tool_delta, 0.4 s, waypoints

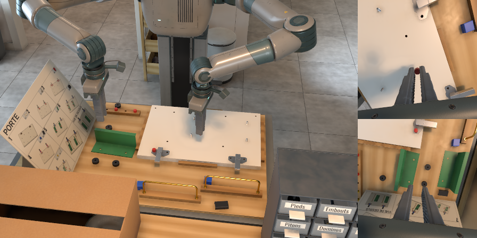R -270 923 1117, 0 100 0, -14 0 -99, 21. L 69 1031 1162, 0 100 1, -37 1 -93, 12. Base. Camera 1935, -1 65 76, 100 1 0

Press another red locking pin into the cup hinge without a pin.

R500500500500500500500 L620527516499500477488
